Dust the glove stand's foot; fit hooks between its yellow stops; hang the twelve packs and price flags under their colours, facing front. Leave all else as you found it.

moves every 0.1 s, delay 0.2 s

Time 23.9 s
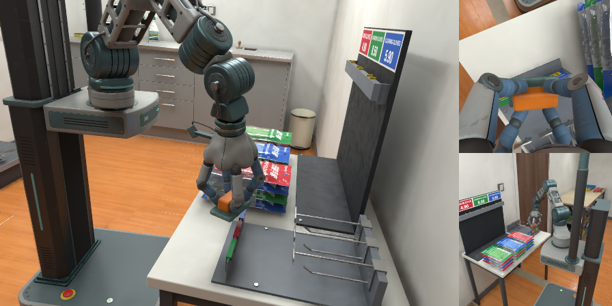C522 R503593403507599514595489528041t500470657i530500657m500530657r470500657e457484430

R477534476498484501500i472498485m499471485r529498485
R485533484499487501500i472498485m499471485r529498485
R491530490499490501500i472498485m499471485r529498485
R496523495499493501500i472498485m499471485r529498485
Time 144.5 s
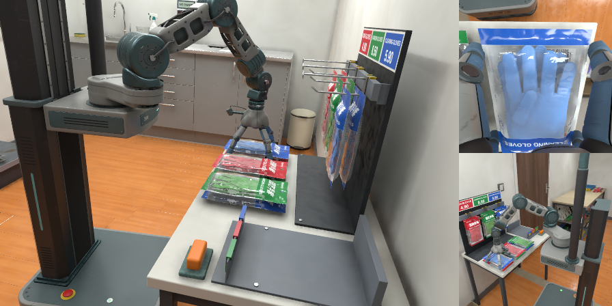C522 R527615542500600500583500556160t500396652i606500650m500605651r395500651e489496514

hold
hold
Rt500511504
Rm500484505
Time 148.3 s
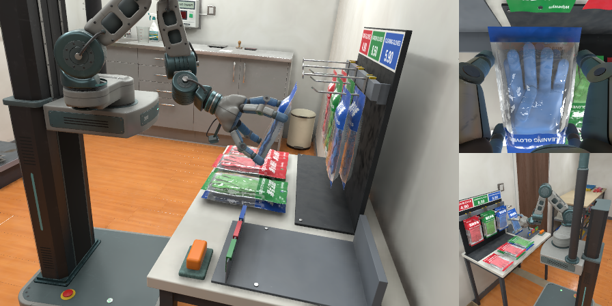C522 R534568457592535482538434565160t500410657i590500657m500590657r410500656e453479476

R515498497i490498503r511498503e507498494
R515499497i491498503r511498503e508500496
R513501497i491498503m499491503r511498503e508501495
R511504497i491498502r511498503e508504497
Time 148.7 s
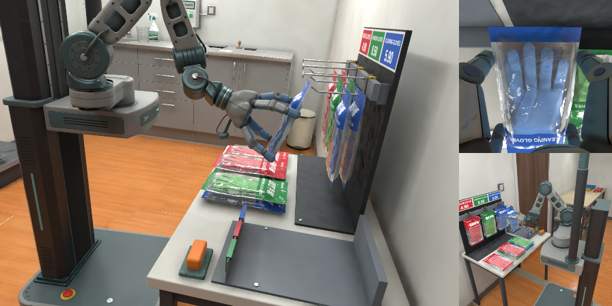C522 R541566456592535481539434564160t500411657i590500657m500590657r410500656e456478473

R512507497499500498500i491498502r511498503
R516507496499500495500i491498502r511498503
R525507494498500491500t500506502i491498503r511498503
R534507492497500487500i491498503r511498503
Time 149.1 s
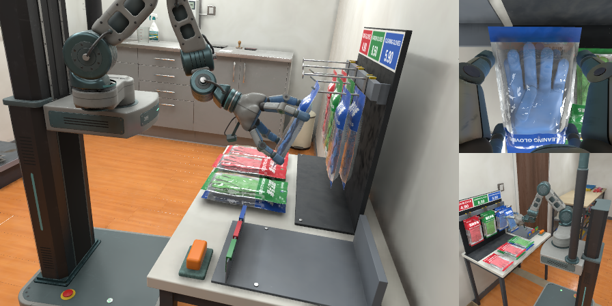C522 R546567454592534481538434565160t500411657i590500656m500590657r410500656e461482473

R538506491496500484500i491498503r511498503
R535504492496500484500i491498503r511498503
R521502495497500490500i491498503r511498503
R507501498499500496500i491498502r511498503
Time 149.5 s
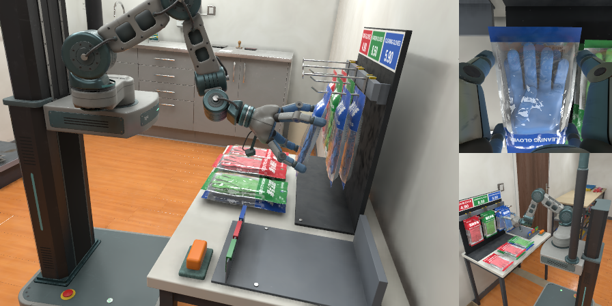C522 R560570452597515480524430567160t500411657i590500656m500590657r410500657e472500473

Ri491498502r511498503
Ri491498502r511498503
Ri491498503r510498503
Rt500503501i496499501m500496501r505499501
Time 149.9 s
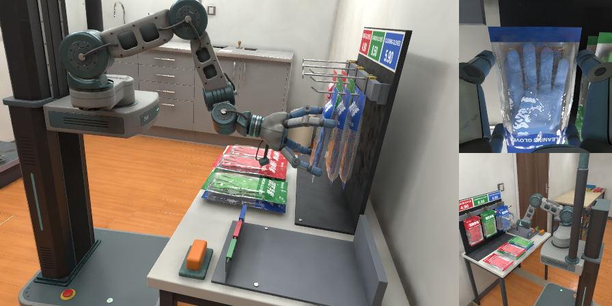C522 R564570451598509480520430568160t500411657i590500656m500590657r410500657e473503473

Rt500499500i500500501m500499500r499500500
R499500501t500498500i502500500m500502500r498500500
R498500501t500496500i504500500m500504500r496500500
R497499501t500491497i509500497m500510497r491500498
R495499500t500478487i521500488m500522487r479500488
R492500501i519500488m500520487r481500488
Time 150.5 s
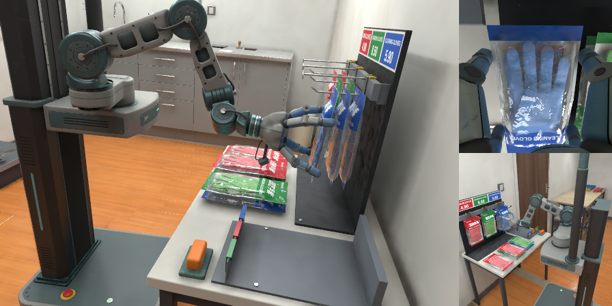C522 R563570451598509480520430568160t500405656i596500655m500596656r404500655e472503474

R487501503t500490493i511500492m500510492r489500492
R483500504500500502500t500499499i503500498
R481500505501500505500i499500500m500498501r501500500
R480500505503500509500
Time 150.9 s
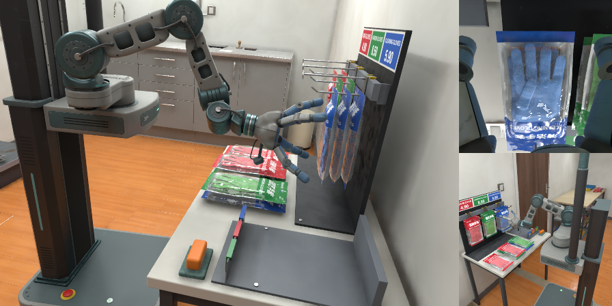C522 R558570452598510480521430568160t500387645i613500645m500613645r387500645e469503475

R480502506504500514500t500501500
R478504505504500517500
R477506506504500519500
R476507507504500519500
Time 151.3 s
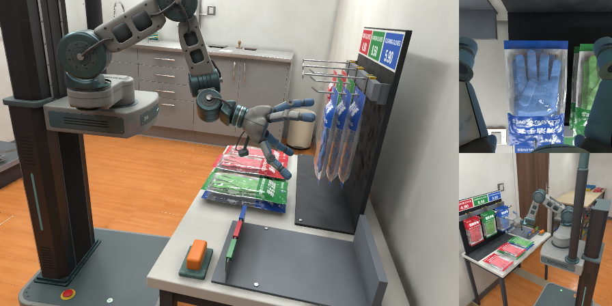C522 R549571454594528481533432565160t500389645i611500645m500611646r389500645e465489475

R477508508504500519500
R478510508505500520500
R479511508505499520500
R479511508505499519500
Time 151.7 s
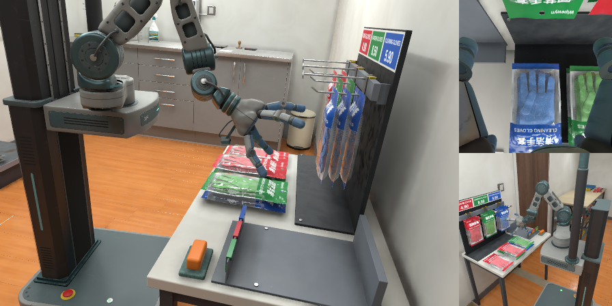C522 R539575456583553482551440562160t500389645i611500645m500611646r389500645e459475471

R480512507505499519500
R481513507505500520500
R482514506504500520500
R482516506504500519500
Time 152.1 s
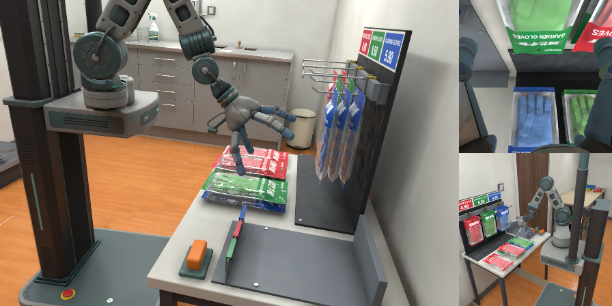C522 R530581459566574487566453559160t500389645i611500645m500611646r389500645e452470469

R483517506505500519500
R484518505505500519500
R485519505505500519500
R486521505504500519500
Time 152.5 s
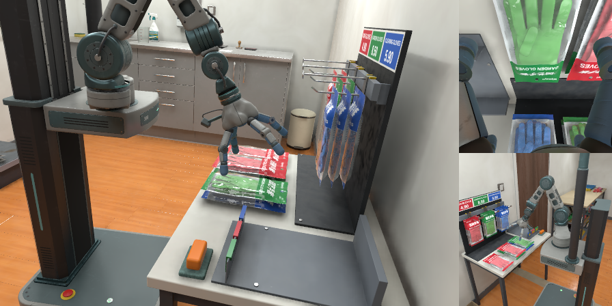C522 R522588461543590491576469557160t500389645i611500645m500611646r389500645e454470468

R488522504504500519500
R490522504504500518500
R493520503504500516500
R496517502504500514500
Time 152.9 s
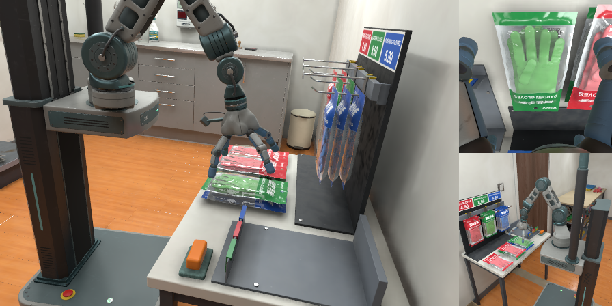C522 R516598463517598496582488556160t500389645i611500645m500611646r389500645e464474467

R498514500503500511500e519514496
R499510500502500507500e512511497
Re504507498
hold
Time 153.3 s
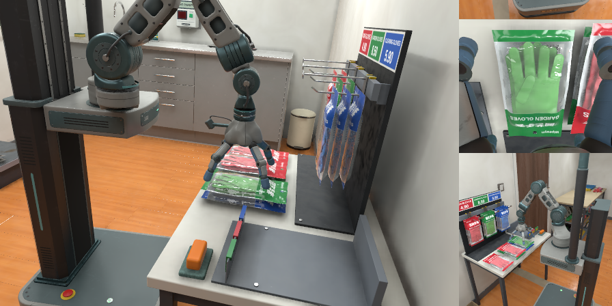C522 R514604464501600500583500556160t500389645i611500645m500611646r389500645e472479466

hold
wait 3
R500500499
R501501499
hold
